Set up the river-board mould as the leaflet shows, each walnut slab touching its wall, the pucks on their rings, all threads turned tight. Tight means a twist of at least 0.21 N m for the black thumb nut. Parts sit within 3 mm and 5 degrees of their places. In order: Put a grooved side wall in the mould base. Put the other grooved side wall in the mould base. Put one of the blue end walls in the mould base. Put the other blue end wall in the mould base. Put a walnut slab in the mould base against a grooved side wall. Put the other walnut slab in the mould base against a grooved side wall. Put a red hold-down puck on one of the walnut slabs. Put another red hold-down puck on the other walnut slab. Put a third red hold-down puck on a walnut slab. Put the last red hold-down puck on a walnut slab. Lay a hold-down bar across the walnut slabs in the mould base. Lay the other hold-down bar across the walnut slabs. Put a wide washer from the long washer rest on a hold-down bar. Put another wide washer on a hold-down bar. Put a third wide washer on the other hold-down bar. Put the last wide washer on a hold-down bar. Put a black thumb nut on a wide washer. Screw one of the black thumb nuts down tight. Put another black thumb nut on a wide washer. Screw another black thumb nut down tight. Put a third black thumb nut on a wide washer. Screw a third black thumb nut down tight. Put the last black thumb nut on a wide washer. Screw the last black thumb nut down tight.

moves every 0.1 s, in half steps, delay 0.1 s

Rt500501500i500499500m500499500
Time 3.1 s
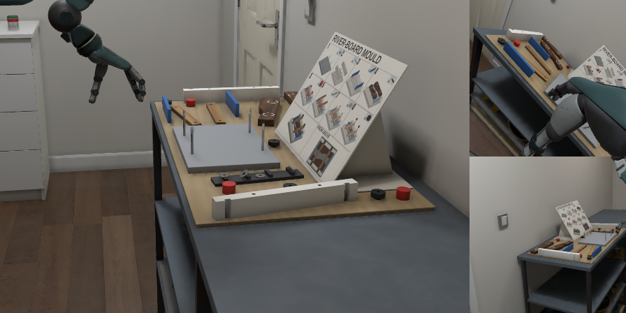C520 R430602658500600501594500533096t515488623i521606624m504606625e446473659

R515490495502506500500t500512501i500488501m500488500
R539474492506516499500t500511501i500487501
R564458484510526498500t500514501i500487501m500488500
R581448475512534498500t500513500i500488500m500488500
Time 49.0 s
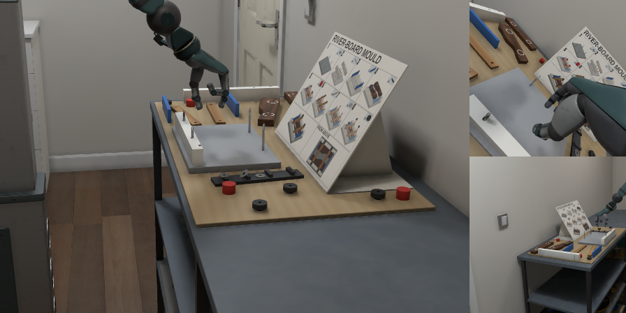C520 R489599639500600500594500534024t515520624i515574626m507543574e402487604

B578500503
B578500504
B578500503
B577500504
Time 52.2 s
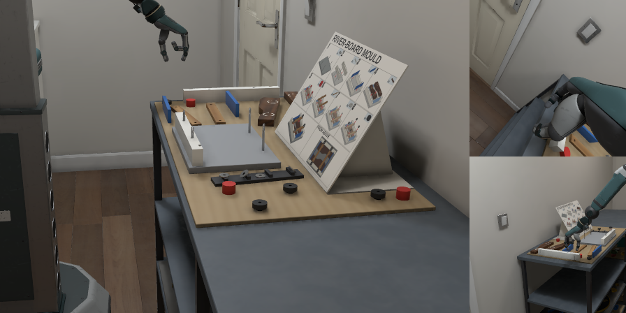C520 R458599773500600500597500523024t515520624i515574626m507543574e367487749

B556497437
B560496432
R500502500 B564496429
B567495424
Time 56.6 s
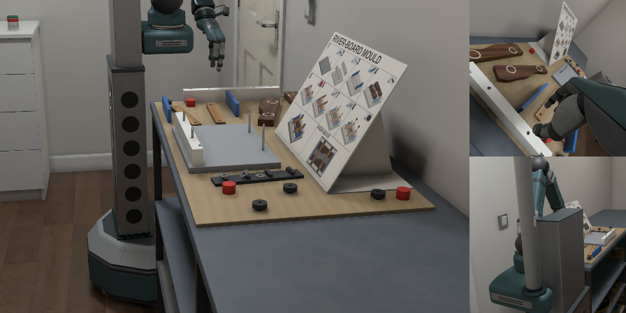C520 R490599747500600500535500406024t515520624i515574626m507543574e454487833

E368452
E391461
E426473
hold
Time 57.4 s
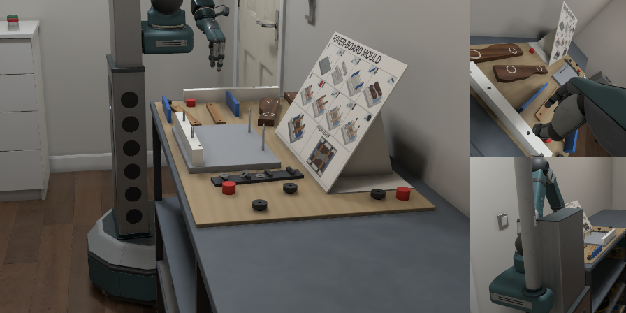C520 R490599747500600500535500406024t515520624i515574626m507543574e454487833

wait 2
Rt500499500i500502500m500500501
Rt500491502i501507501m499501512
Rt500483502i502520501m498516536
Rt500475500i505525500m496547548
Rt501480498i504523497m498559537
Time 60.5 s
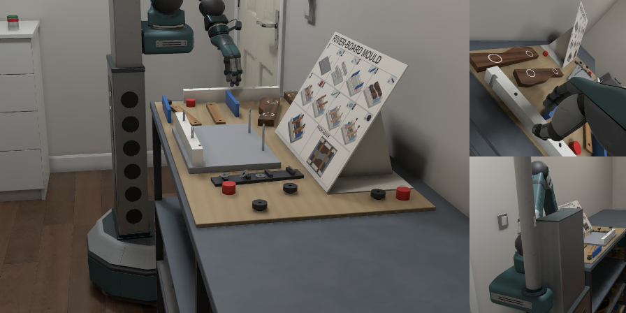C520 R503612752504600502538500407040t515519624i521574625m504574625e461492827

R501512503
R503524503
R503530503
R502528501
R499526502
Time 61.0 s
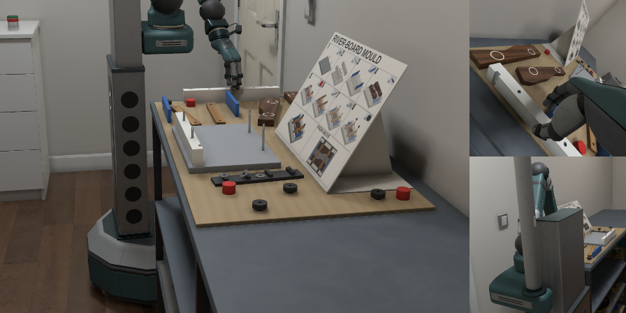C520 R503616752505600502538500407040t515519624i521574625m504574625e463493825

R500522500
R500514500
hold
hold
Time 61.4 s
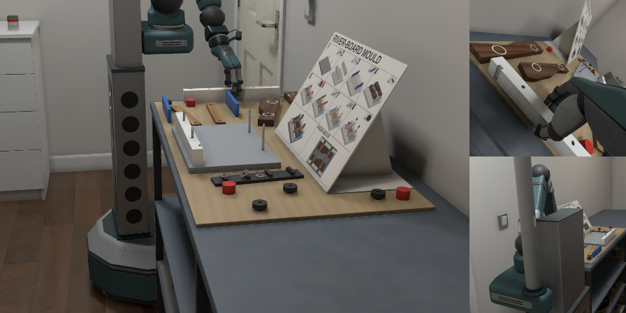C520 R503620752505600502538500407040t515519624i521574625m504574625e464495822

Rt500505500i500495500m500495500
hold
Rm500495500
Rt500504500i500495500m500495500
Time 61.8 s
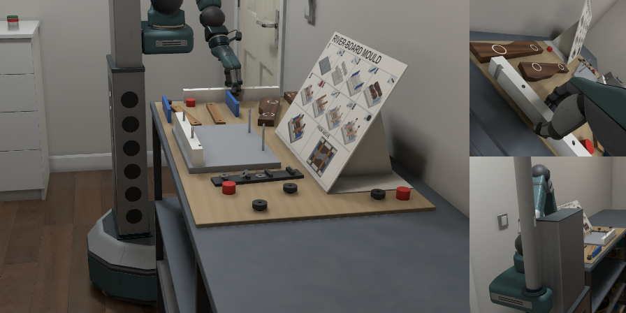C520 R503620752505600502538500407032t515523624i521570625m504570625e464495822

Rt500504500m500495500
Rt500504500i500496500m500495500
Rt500504500i500501500m500495500
Rt500505500i500501500m500495500
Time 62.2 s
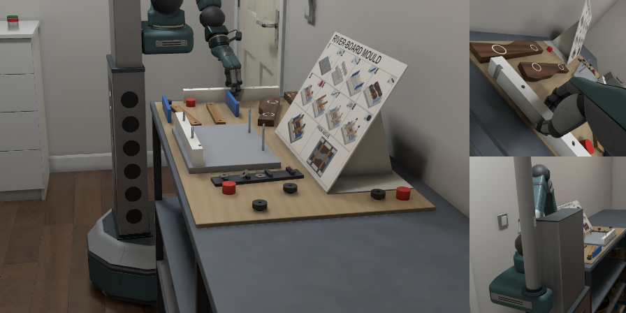C520 R503620752505600502538500407023t515527624i521566625m504564625e464495822

Rt499500500m500495500
Rt500504499i500496499m500499499
R500500500500500500500t500509497i500493498m500498498
Rt501515496i500491498m500497498
Rt501513496
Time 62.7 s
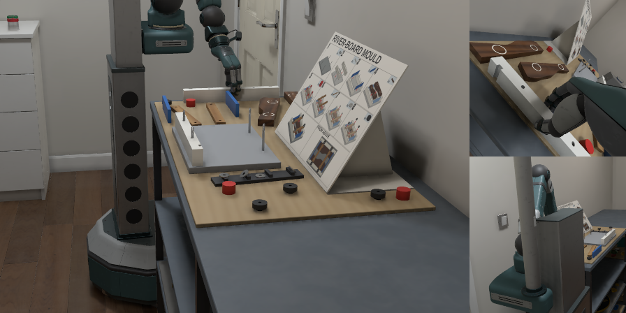C520 R503620752505600502538500407021t515528624i521565625m504562625e464495822

Rm500496498
hold
hold
R500482500
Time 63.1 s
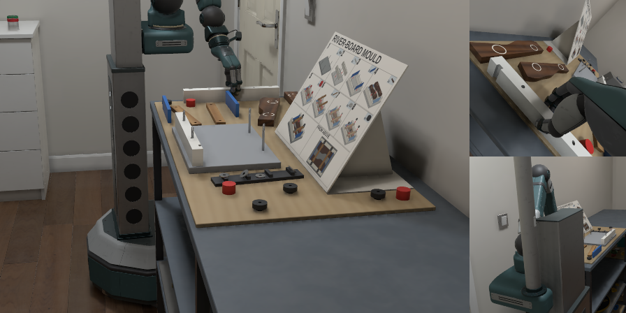C520 R503620752505600502538500407019t516529624i521565625m504562625e464495822

R503462499
R507442498
R515428495500498500500
R524414487500496500500
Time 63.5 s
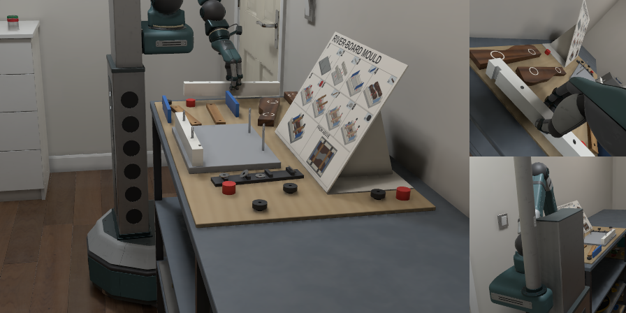C520 R504614752505600502538500407019t515529624i521565625m504563625e462493826

R534406478500494500500
R544422456
R553446432500496500500
R557474414
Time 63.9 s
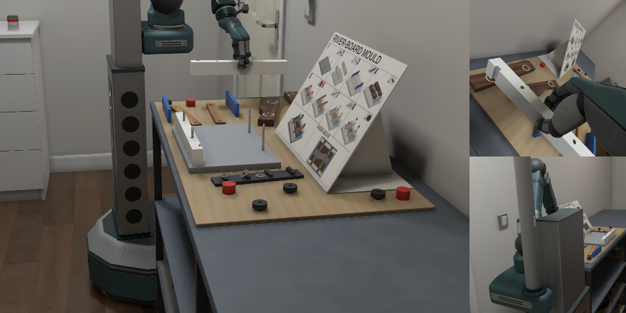C520 R510596747505600502540500409019t515529624i521565625m504563625e461489832

R554490411
R542498426
R531500445
R517500472
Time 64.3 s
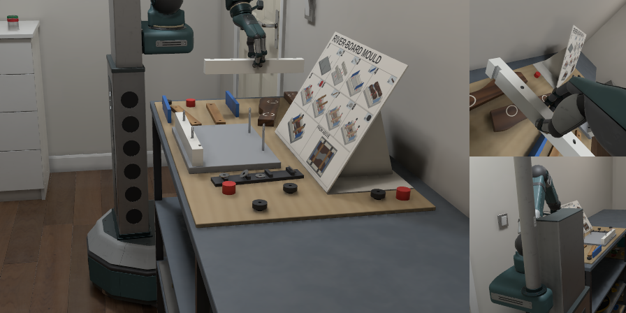C520 R520593732504600503541501409019t515529624i521565625m504563625e467497821

R505498491
R500496500
hold
hold
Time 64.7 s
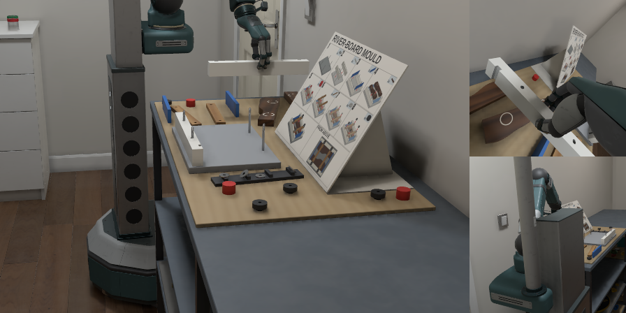C520 R523593727504600502541500409019t515529624i521565625m504563625e468499819

B497500503
B492500509
B486500516
B481500522
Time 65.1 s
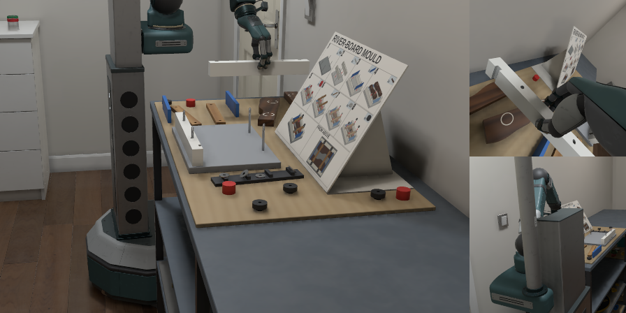C520 R523594727504600502542500409019t515529624i521565625m504563625e467499819

R499498502 B475499527
B469499534
R499498502 B464499539
B459498544
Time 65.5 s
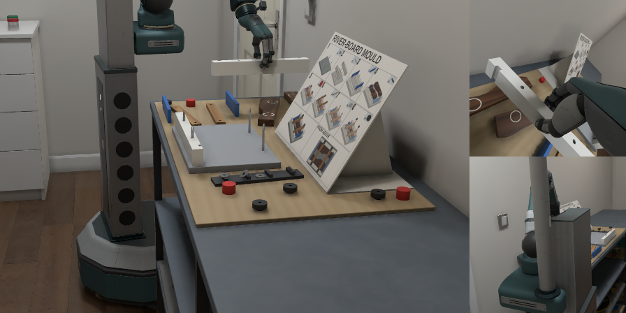C520 R524594733504600502550500413019t515529624i521565625m504563625e461499819

R502498501 B454498551
Rt501511497i499491497 B449498556
B445497560
B440496567
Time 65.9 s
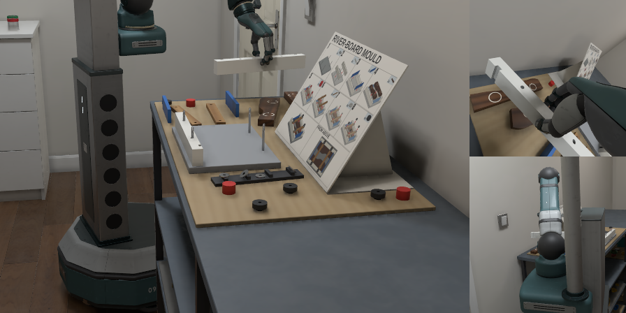C520 R524593742504600503561500421019t515529624i521565625m504563625e450499819

B437496570
R500498500 B434496573
R500498500 B432495576
R501498501500498500500 B429495580
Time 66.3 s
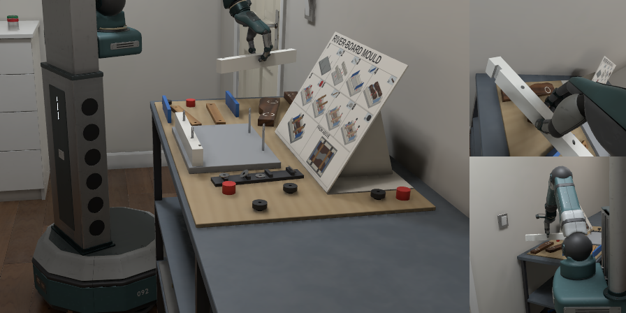C520 R522593755503600504576500435019t515529624i520564625m504563625e434499815

B426494581
B425494583
B424494585
R501500502500500500500 B423494584
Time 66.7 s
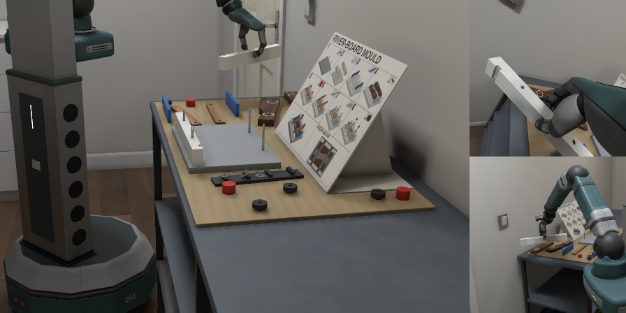C520 R517593770502600504589500455019t515529624i520564625m504563625e417499808

B422493586
B422493586
R500498500 B423493584
B424494582
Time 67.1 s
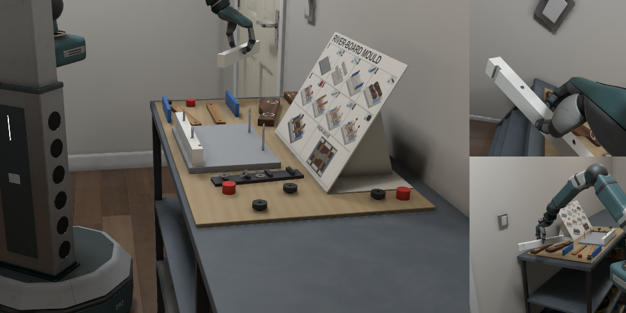C520 R507593784501600505598500479019t515529624i520564625m504563625e401499795

B426494581
B427494580
B430494578
B432494575
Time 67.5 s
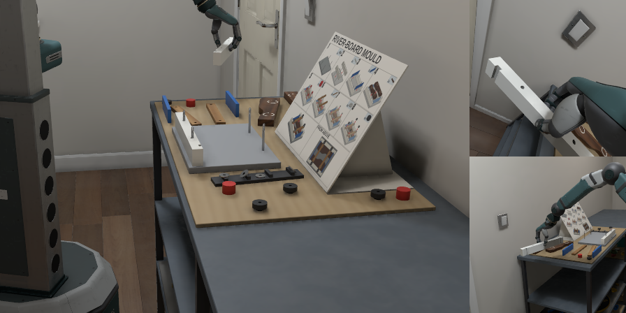C520 R495593794500600505600500503019t515529624i520564625m504563625e389499779

B435495570
B439495565
B443496561
R500498500 B447496556
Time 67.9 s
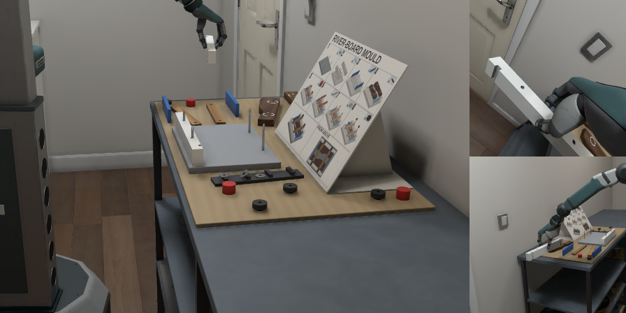C520 R483593801499600505597500525019t515529624i520564625m504563625e382499764

B450497550
B455497545
B461498539
B467498533
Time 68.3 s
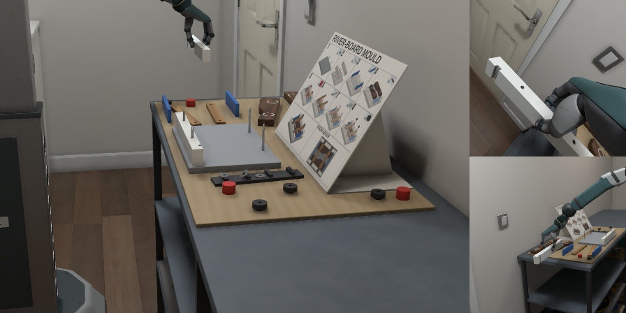C520 R472593804498600504591500540019t515529624i520564625m504563625e379499751

R502498501 B472499526
B477499520
B482499513
R500500500 B488499509
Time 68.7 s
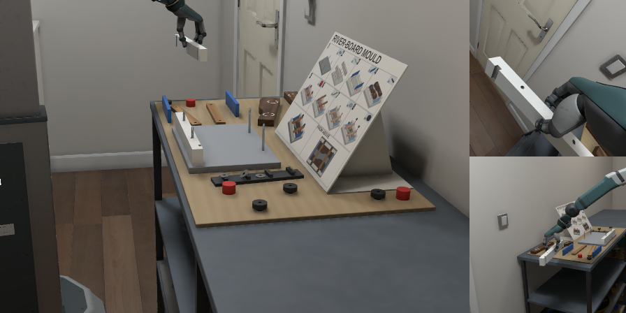C520 R467593804498600504587500549019t515529624i520564625m504563625e379499743

B494500504
B497500501
B493500501
B485500500
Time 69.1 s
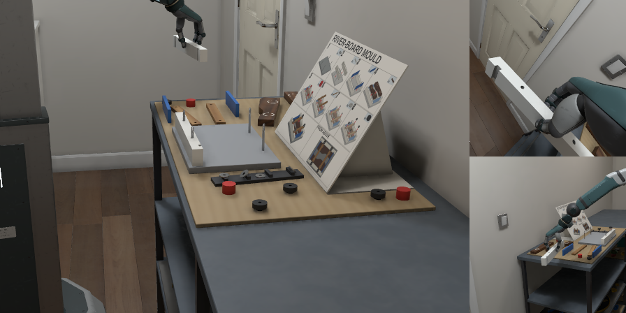C520 R466594803498600504587500550019t515529624i520564625m504563625e380499740

B477500498
B469500493
B462500490
B455501488
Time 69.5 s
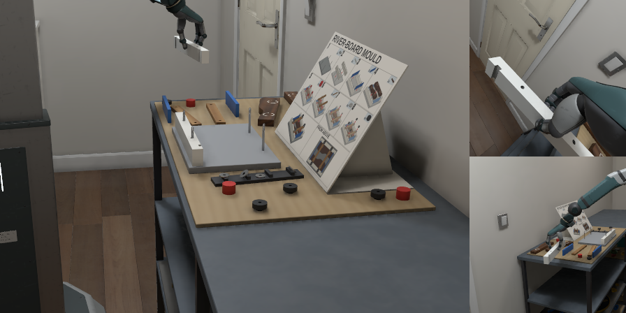C520 R468594796498600504586500551019t515529624i520564625m504563625e382499733

B450501488
B444501488
B439501489
B434502488
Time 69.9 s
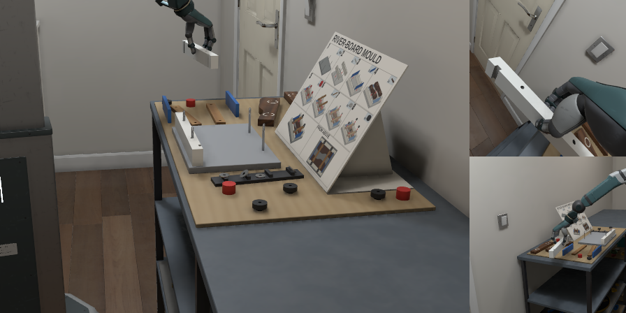C520 R477594775498600504587500549019t515529624i520564625m504563625e390499713

B431502489
B428502490
B426502492
B425502492
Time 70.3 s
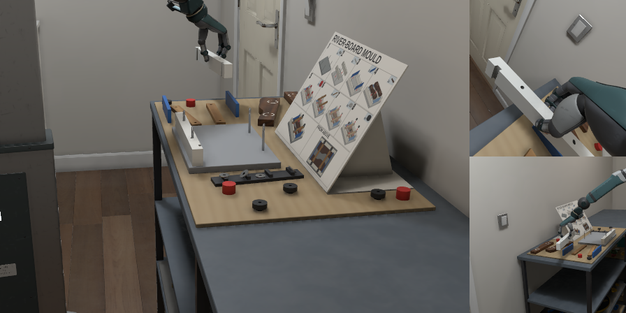C520 R489594744498600504588500547019t515529624i520564625m504563625e400499685

B424502493
B425501494
B426501495
B429501494
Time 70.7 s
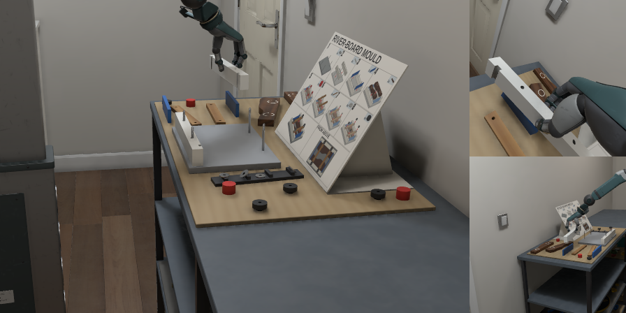C520 R501594711498600504590500545019t515529624i520564625m504563625e410499653

B432501493
B436501495
B439501495
B444501495
